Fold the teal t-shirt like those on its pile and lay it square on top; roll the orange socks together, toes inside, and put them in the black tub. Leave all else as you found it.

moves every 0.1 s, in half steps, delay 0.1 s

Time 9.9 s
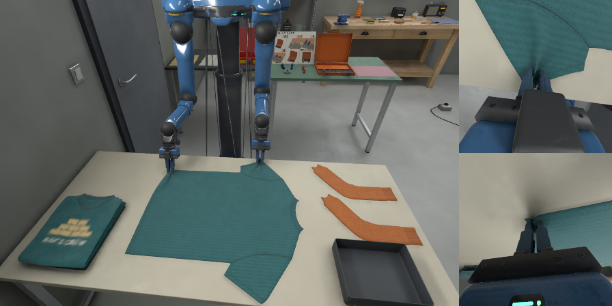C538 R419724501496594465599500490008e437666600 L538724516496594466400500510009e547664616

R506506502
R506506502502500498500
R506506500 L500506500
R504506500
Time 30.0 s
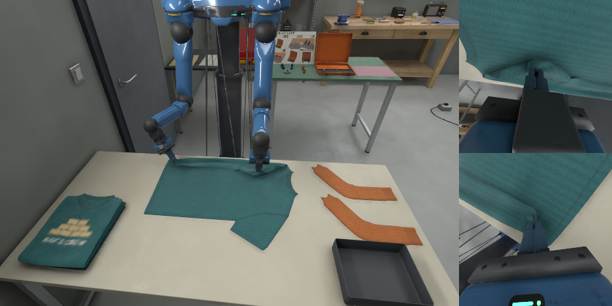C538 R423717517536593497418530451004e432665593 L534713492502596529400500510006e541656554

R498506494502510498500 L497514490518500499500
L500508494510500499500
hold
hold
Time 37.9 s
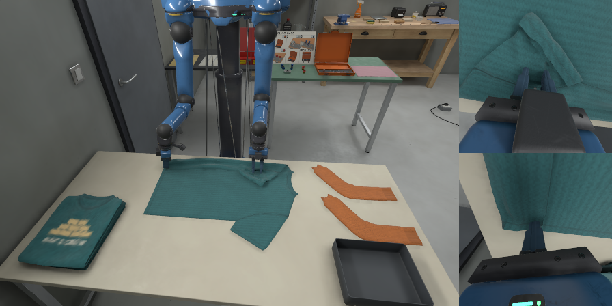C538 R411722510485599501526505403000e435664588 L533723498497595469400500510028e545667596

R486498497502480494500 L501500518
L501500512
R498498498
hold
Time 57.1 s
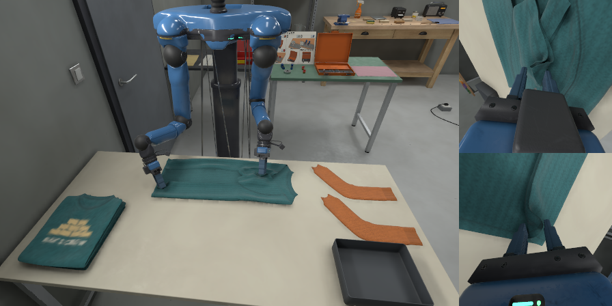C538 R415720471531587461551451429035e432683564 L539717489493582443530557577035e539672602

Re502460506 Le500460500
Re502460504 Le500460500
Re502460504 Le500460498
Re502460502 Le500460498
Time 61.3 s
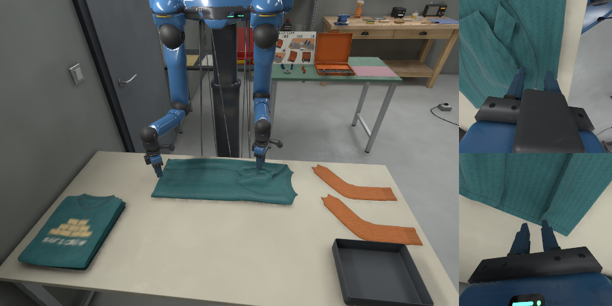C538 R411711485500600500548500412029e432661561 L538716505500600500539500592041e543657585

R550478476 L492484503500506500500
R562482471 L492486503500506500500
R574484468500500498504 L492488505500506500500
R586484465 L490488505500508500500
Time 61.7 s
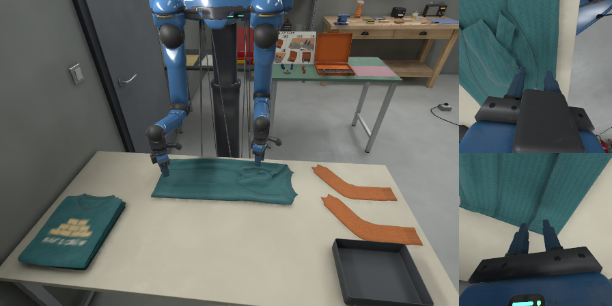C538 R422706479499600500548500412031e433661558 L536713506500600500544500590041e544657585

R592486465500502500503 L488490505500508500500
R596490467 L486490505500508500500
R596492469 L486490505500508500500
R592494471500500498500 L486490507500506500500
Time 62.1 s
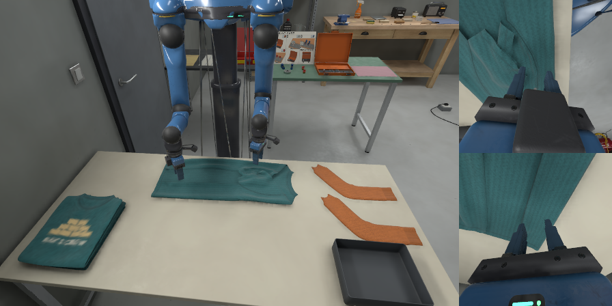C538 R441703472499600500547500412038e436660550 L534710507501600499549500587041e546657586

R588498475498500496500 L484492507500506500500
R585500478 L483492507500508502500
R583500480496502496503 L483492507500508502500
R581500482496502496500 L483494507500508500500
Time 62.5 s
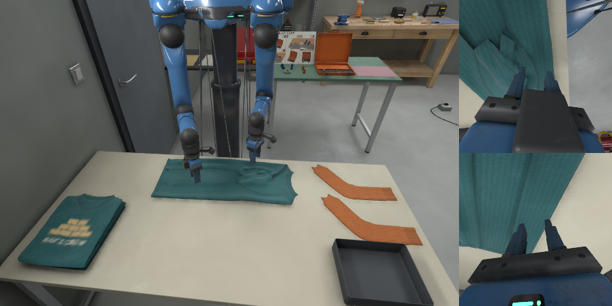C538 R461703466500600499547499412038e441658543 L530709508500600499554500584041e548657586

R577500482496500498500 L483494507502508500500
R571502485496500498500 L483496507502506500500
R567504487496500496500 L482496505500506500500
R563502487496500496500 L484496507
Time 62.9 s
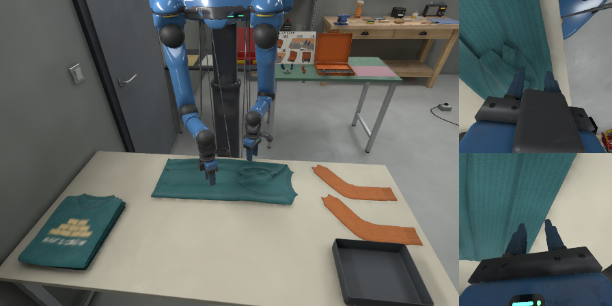C538 R478703462501600496546496411038e447655538 L527707510501600500558500581041e550657585

R559504490496502498500 L484498507500504502500
R552504492496502498500 L484498505500506502500
R546504493 L486498505
R540504493498500498500 L488498505500504500500
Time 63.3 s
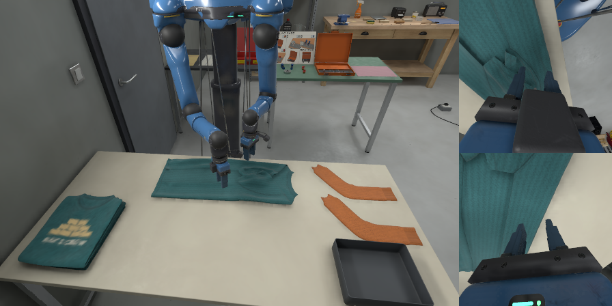C538 R491704460503600493545493411041e452653534 L523707511500600500561500579041e552657585

R532504496 L490500503
R518502499
L498500502
hold
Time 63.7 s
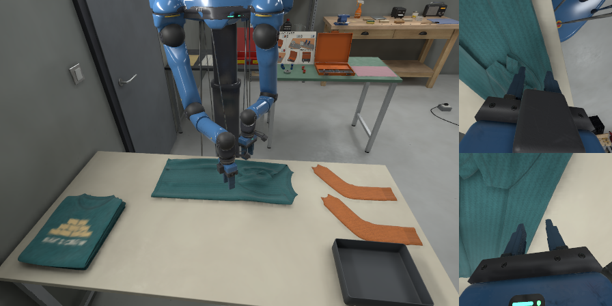C538 R498705458503600492545492411041e456651532 L521707512500600500563500578041e554657584

hold
R500500500
hold
B500502500
B500510500
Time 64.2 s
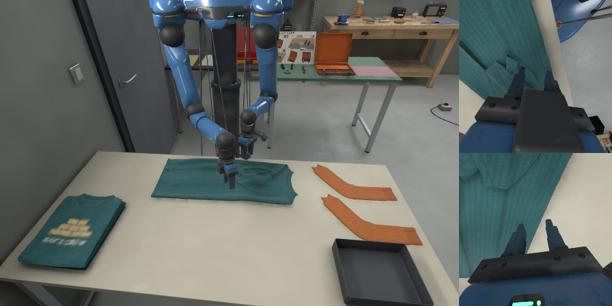C538 R498705458503600492545492411041e456651532 L521707512500600500563500578041e554657585

B500521500
B500531499
B501539499
B501546500
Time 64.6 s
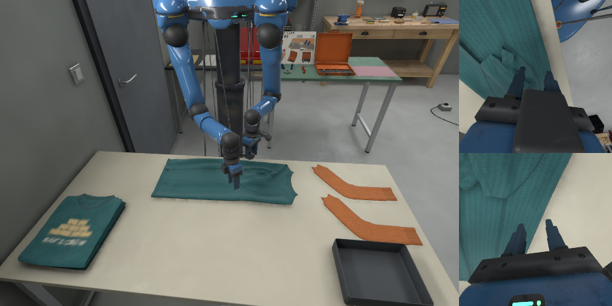C538 R505705458504600492545491411041e464651531 L528707511501600500563500578041e562657584

B501549500
B501551499
B501550499
B500547499
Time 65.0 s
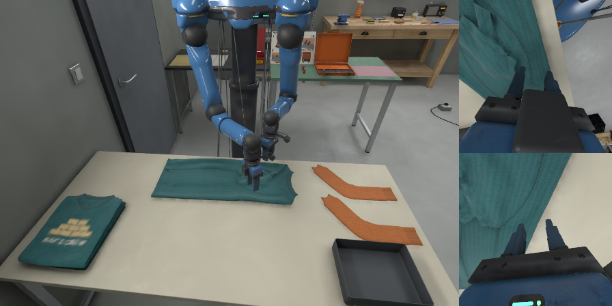C538 R527705455503600492545492411041e485651528 L550707508500600500563500578041e583657581

B500542499
B501535500
B501526500
B500515500
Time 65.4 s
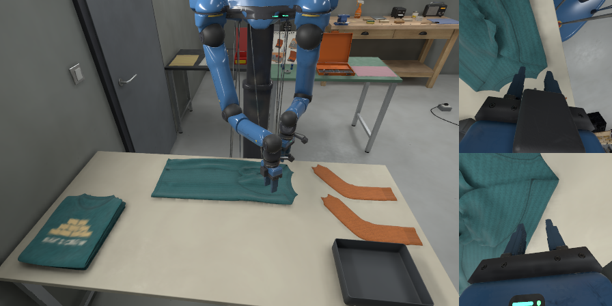C538 R546705453503600492545492411041e503651526 L569707506500600500563500578041e601656578

hold
hold
hold
hold
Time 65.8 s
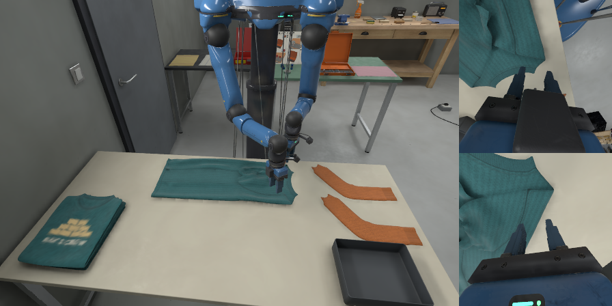C538 R549705452503600492544492411041e507651526 L572707505500600500563500578041e605656578

hold
R508502499 L502502500500474500500
R508502499502498500500 L498502500500448500500
R508502501 L494502500500438500500
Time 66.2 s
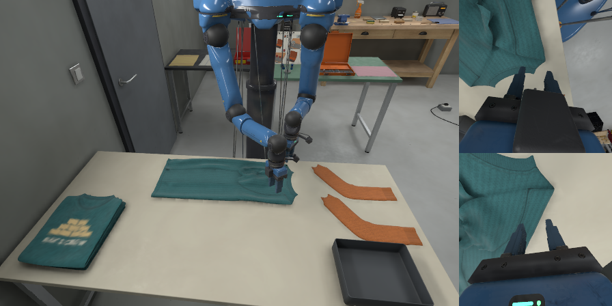C538 R549706452503600492544492411041e507651526 L572707505500600500557500582041e605657578

R510504501502498502500 L492504501500432500500
R512506501502498502500 L492506501500428500500
R514506499502496502500 L494506500500424502500
R516508499502496502500 L494508500500420502500
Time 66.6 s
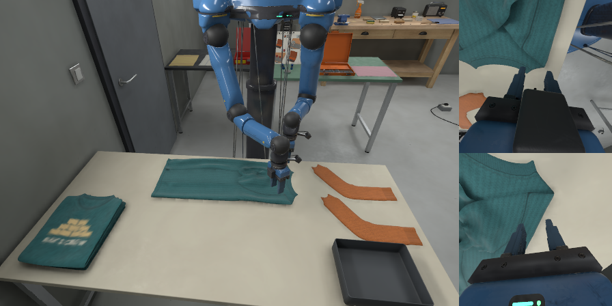C538 R552706452503600494546494411041e509650524 L571708505500600500509500600041e606657577

R516510501502496502500 L494508500500416500500
R516512501502496502500 L492510501500408500500
R514512501504496502500 L490512501500402500500
R512514501 L490512501500398500500
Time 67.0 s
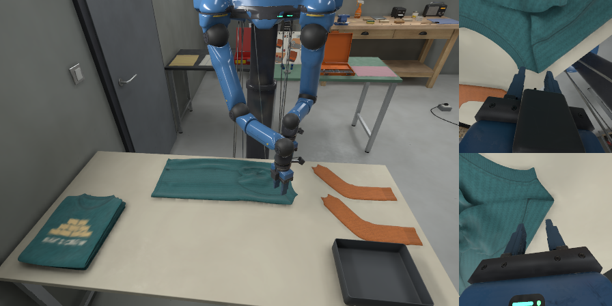C538 R555709452501600496549496413041e511648522 L569710506500600500447500585041e606657576

R512516501502496500500 L492512501500396502500
R512516501504496502500 L492514501500396502500
R512516499504496502500 L490516501500398500500
R510518499502496500500 L490516501500408500500
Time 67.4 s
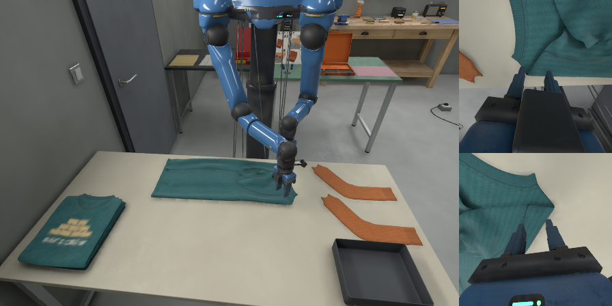C538 R558712452500600499551499414041e514645519 L568713506500600500403500523041e607657576

R506518502 L490516501500416500500
R506518502500498500500 L490516501500422502500
R506520502 L492516503500428502500
R504520500 L496516502500442500500
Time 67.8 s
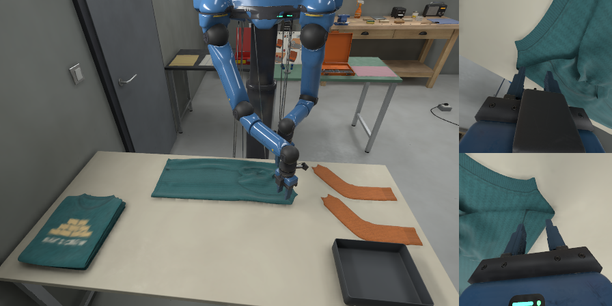C538 R560717452500600500553500415041e516644517 L565717506500600500409500458041e607657574

R504518502500498500500 L498516500500462500500
R504516500 L500516500500480500500
R502516500 L500516500
R500514500 L500516500
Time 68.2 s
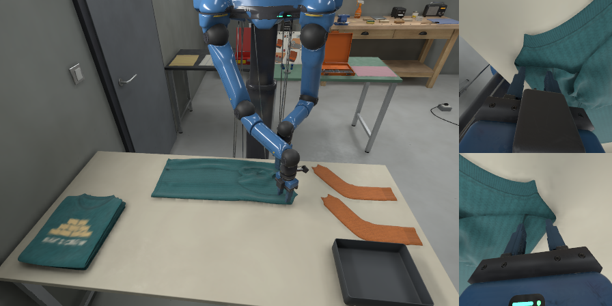C538 R561721452500600500554500416041e517642516 L565720506500600500427500432041e607657574

R500512502 L500514502
hold
L500502500
R500500500
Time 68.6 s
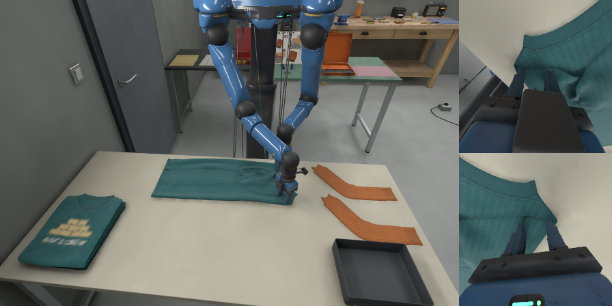C538 R561723452500600500554500416041e518642516 L565723506500600500427500432041e607657574

hold
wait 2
R500502500 L500502500
L500504500
R500502500 L500504500
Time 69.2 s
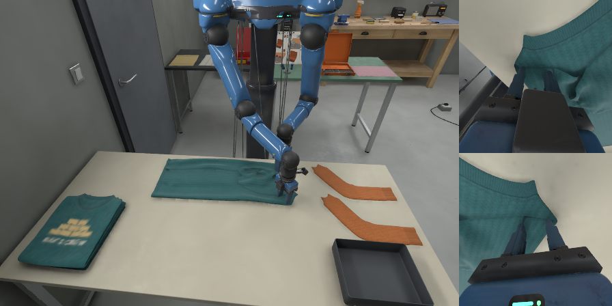C538 R561724452500600500554500416041e518642515 L565724506500600500427500432041e607657573

R500504500 L500504500
L500504500
R500502502500500500493 L500504500500500500493
R498504502 L498504498
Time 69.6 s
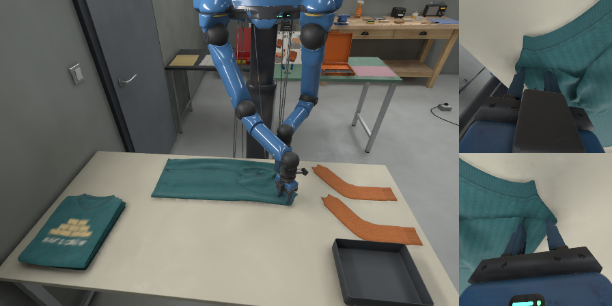C538 R561724452500600500554500416041e518641515 L565724506500600500427500432041e607657573

R498504504500500500490 L498504498500500500490
R496504504500500500490 L496504496
R494504506502500500490 L496504494
R494504506502500500490 L496504496500500500490
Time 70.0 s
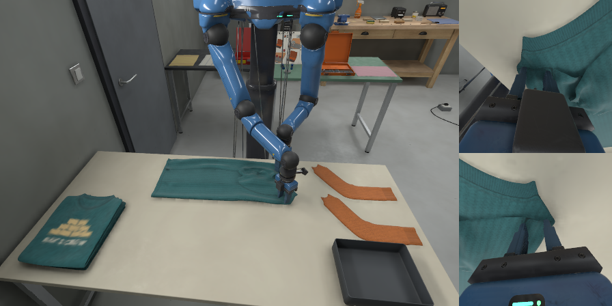C538 R561724453500600499554500416032e517642516 L564724506500600500427500432031e607658573

R496504506500500500490 L496502496500500500490
R496504506500500502490 L496504496500500500490
R496506506500500502490 L496504496500500500490
R496506504502500500494 L498504496500500500496
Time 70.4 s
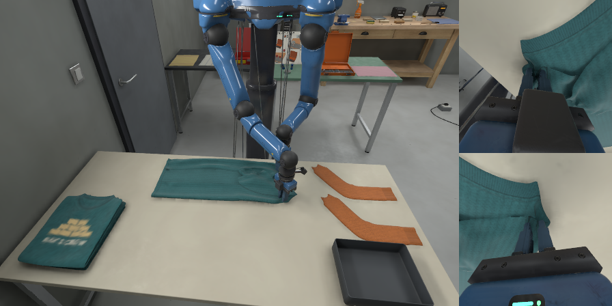C538 R560724454500600500554500416014e517643517 L563724505500600500427500432012e606658572

R494504506502500500494 L496504496500502500494
R494504506 L496504496
R496506506 L496506496
R496506504
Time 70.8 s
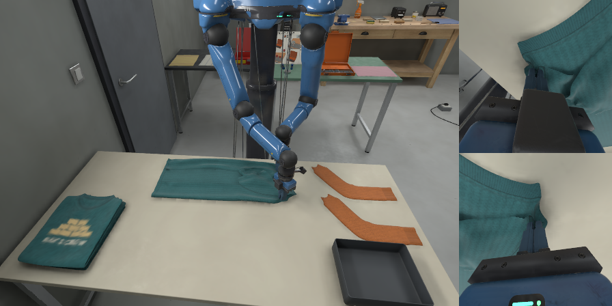C538 R559724455500600500554500416005e516644518 L563724504500600500426500432005e606658571

hold
L500504498
R498504502
hold
hold
L500504500
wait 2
R496498500500494498500 L498496500500506500500
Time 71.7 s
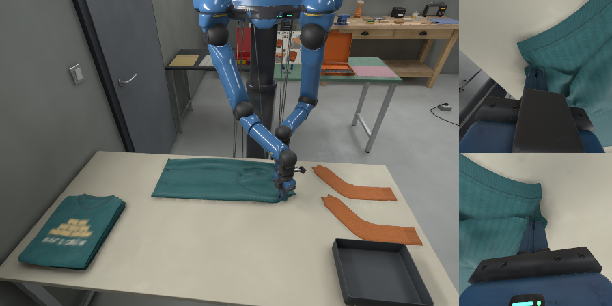C538 R559724455500600500554500416005e516644519 L562724504500600500426500432005e606658571

R494488500500488496500 L496488500498512500500
R494482500498484496500 L494482500496514500500
R492480501498482496500 L494478500496516500500
R492476501498482494500 L494476500498518500500
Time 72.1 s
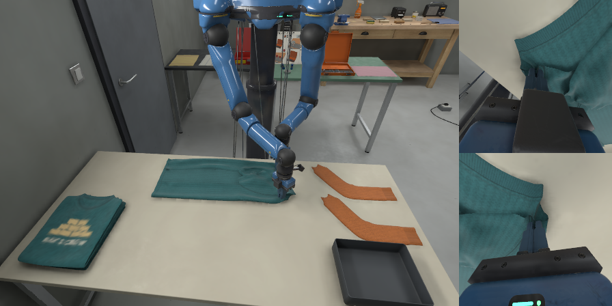C538 R558722455502600499560498420004e513647521 L562722504500600498422499438005e606658571

R492476501498482494500 L492474501498518500500
R494476500498480494500 L492474499496520498500
R492474501497478492500 L492474501496522498500
R490474499495478492500 L490474501496522500500
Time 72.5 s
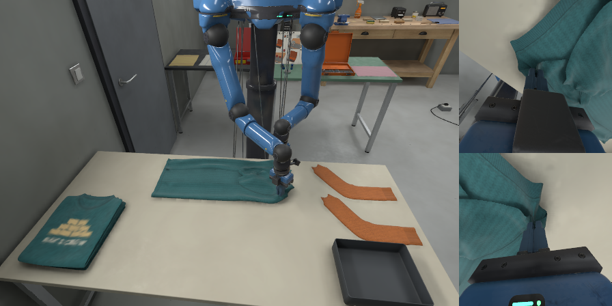C538 R557717455507600498571493430004e510649524 L560716504500600496414498450004e607658571

R490474501496476494500 L490472501494524500500
R490474501496474494500 L490472501494526498500
R490472501494474494500 L490474501494526496500
R488472501492472495500 L488474501494528496500
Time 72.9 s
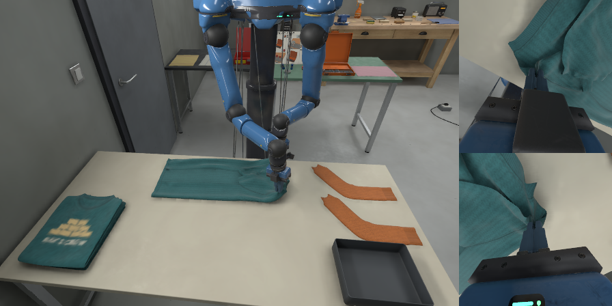C538 R555711455513599496582487445004e507651527 L558711504499600492406496466004e609658570

R488474501492472495500 L488474501494528498500
R488476501492472495500 L488472501494528498500
R488474501492472495500 L486474501494528496500
R486474501492472495500 L486476501494528496500
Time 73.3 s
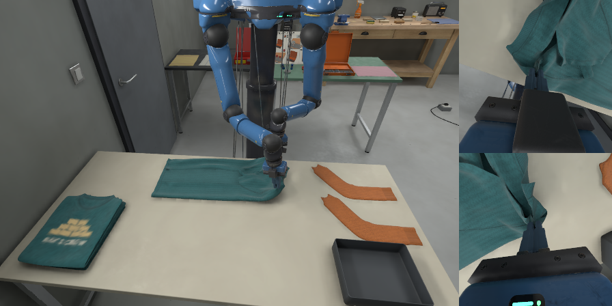C538 R552705455518598493591480464004e503654530 L555705504499599487401497487004e610658569

R486478501492472495500 L486478501496528498500
R486480501492474495500 L486480501496528496500
R484482501492476497500 L484480501494526496500
R482482501490476497500 L482482501494526496500
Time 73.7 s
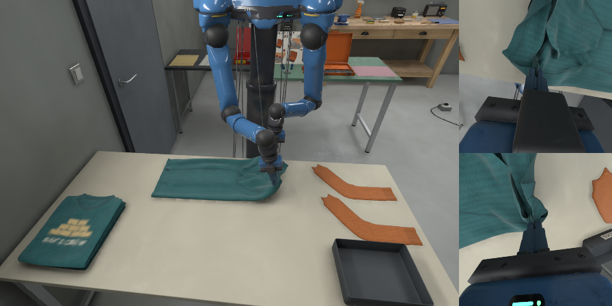C538 R549700456524597490596475486004e500655532 L552700504498599483400499509004e611658567

R482482501490476497500 L482484501496524496500
R482486501492478497500 L482484501496522494500
R482488501492478497500 L482486501496522494500
R484488501492480497500 L482488501496520496500
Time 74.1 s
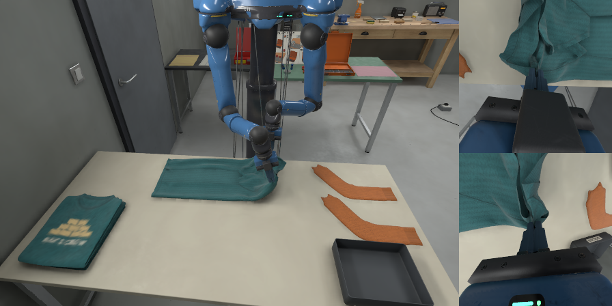C538 R545696456528595488596472505004e497656535 L548696505498598480404504527004e610659564

R484488501494482498500 L484488501496518498500
R484490503494484498500 L484490503498518498500
R486492501494486498500 L486492503498516496500
R492496501496492498500 L492496501
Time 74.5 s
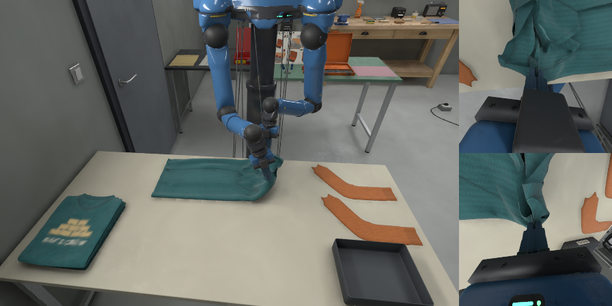C538 R541694456532594487594471520004e495657537 L545694505497597477409506541004e609659562

hold
hold
hold
hold
hold
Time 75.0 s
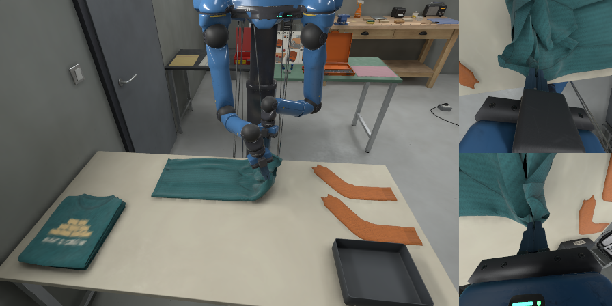C538 R540693456533593486593471524004e495658537 L544693505497597477411508544004e609660561

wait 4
B500497500
B500491500
B500483500
L494498500 B500476499
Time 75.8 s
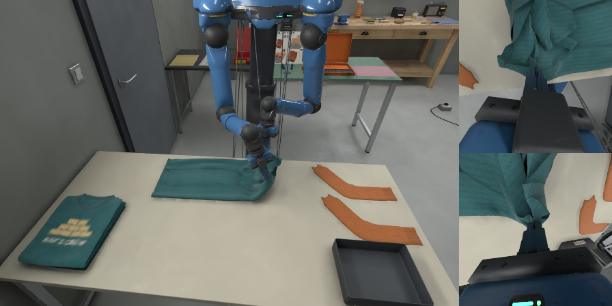C538 R539693456533594487593471524004e493658537 L543693505497597477410508544004e607660562

B501469499
B501462499
B501456500
B501451500
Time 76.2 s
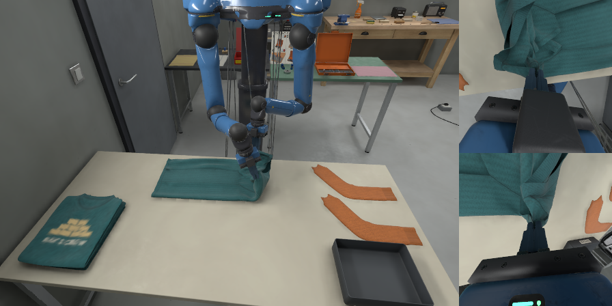C538 R525693458533593486593471524004e480658539 L529693506497597477411508544004e594660562

B501447499
B501443499
B501440499
B501439499
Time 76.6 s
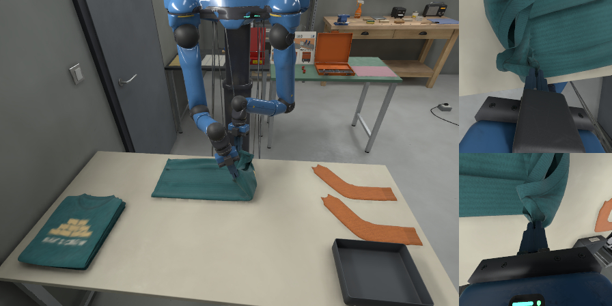C538 R502693460533593486593471524004e457658541 L506693509497597477411508544004e571660565

B501439499
B501439499
B501440499
B501443499
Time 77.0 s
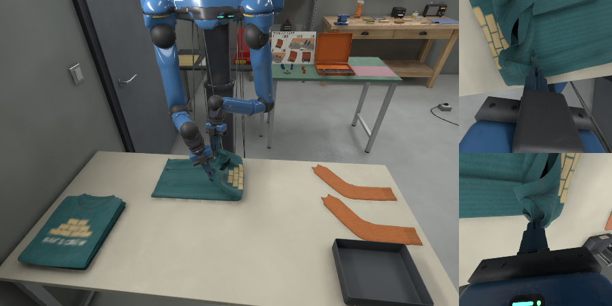C538 R475693463533593486593471523004e430658544 L478693511497597477411508545004e544660567

B501446499
B501450499
B501456499
B501462499
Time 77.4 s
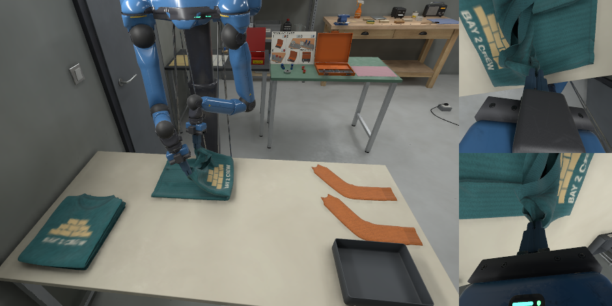C538 R450693465533593486593471523004e405658547 L454693514497597477411508545004e520660569

B500469500
B500475500
B500483500
B500490500
